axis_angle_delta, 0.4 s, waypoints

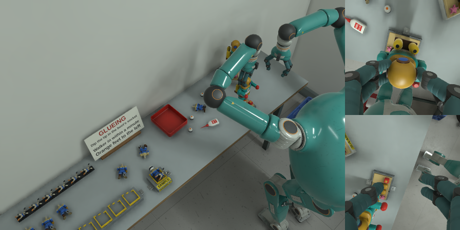R 397 -13 240, 0 -2 -100, -88 -47 1, 58, tips 0 -38 146, 12 37 146, -12 37 147. L 439 137 223, -1 0 -100, 35 -94 0, 34, tips 0 26 145, 12 -24 146, -12 -25 146. Base. Camera -356 1027 1475, 52 -31 -80, -54 -84 -3

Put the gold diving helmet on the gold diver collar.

right position: 0.0 0.0 0.0; rotation: -0.11 0.21 -0.97 0.4; gripper: 5.8; thumb: 0.0 0.0 0.0; index: 0.0 0.0 0.0; middle: 0.0 0.0 0.0
left position: -0.1 0.1 -0.1; rotation: -0.01 -0.01 -1.00 49.9; gripper: 2.0; thumb: 0.0 -2.3 -0.9; index: 0.0 1.7 -0.6; middle: 0.0 2.0 -0.6
base: 0.0 0.0 0.0
